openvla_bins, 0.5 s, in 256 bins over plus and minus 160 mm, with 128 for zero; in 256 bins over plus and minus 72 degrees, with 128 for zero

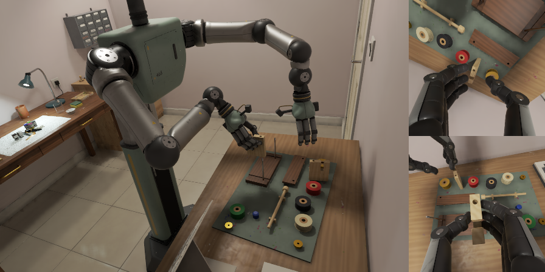R 193 22 1021, 69 72 5, -49 52 -70, 11, tips 0 -15 144, 23 13 146, 0 13 146, -23 13 147. L 376 8 1017, 19 93 32, 11 -35 93, 32, tips 0 26 145, 23 -24 146, 0 -24 146, -23 -24 146. Base. Camera 762, -15 -85 -51

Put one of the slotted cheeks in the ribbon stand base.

128 128 127 128 128 128 0 128 128 128 128 128 128 128 128 128 128 128 128 148 171 125 145 151 120 65 128 128 128 128 128 128 128 128 128 128 128 128 128 128 128
